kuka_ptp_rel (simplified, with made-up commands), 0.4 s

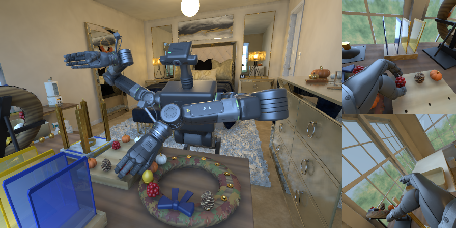R joints 42 114 32 135 61 -92 151, 430 -383 397, 98 2 -18, 5 -99 15, 96, tips 15 -12 123, 21 106 124, 4 106 125, -13 107 122, -28 104 102. L joints 122 25 -100 103 56 -49 116, 609 -72 53, 6 -64 -77, -100 -10 0, 32, tips 15 -22 124, 24 -69 125, 6 -69 125, -10 -41 66, -21 -39 59. Torso joints 91. Base. Camera 992 247 357, -89 -36 -27, -36 93 -4

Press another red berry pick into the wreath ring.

L: PTP_REL {A1 -0.04, A2 0.01, A3 -0.03, A4 -0.12, A5 0.04, A6 0.10, A7 -0.11}
L: GRIP(15.1)
L: SET_thumb({thumb_x 0.1, thumb_y 0.1, thumb_z 0.2})
L: SET_index({index_x 0.1, index_y 1.5, index_z 0.1})
L: SET_middle({middle_x 0.0, middle_y 0.6, middle_z 0.4})
